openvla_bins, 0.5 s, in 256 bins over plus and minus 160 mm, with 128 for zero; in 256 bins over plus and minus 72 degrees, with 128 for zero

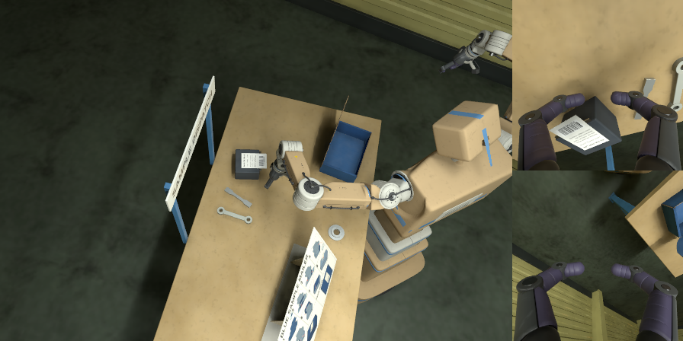R 831 -440 1809, -24 25 94, -88 35 -32, 34, tips 0 -26 131, 0 25 131. L 70 44 1815, -18 40 90, -55 72 -42, 33, tips 0 25 130, 0 -24 130. Base. Camera 2525, 6 -45 -89

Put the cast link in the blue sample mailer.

128 128 128 128 128 128 69 128 128 128 128 128 128 53 182 104 132 119 115 67 128 128 128 128 128 128 128 128 128
